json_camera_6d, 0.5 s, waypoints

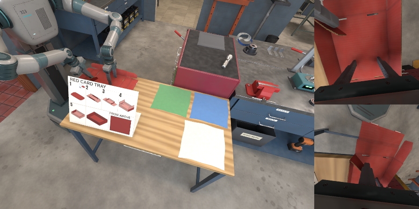R -514 -213 1145, 28 41 87, 18 -91 37, 0. L -366 -205 1199, -8 62 78, 26 -74 62, 80. Base. Camera 1650, 8 -62 -78
{"right": {"position": [-0.514, -0.213, 1.145], "rotation": [-0.942, -0.055, 0.331, 0.182, -0.912, 0.367], "gripper": 0.000}, "left": {"position": [-0.366, -0.205, 1.199], "rotation": [-0.961, -0.256, 0.103, 0.263, -0.739, 0.620], "gripper": 0.080}, "base": [0.000, 0.000, 0.000]}

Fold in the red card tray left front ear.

{"right": {"position": [-0.501, -0.197, 1.136], "rotation": [-0.939, -0.047, 0.339, 0.179, -0.912, 0.369], "gripper": 0.000}, "left": {"position": [-0.366, -0.202, 1.204], "rotation": [-0.963, -0.252, 0.096, 0.256, -0.741, 0.620], "gripper": 0.080}, "base": [0.000, 0.000, 0.000]}
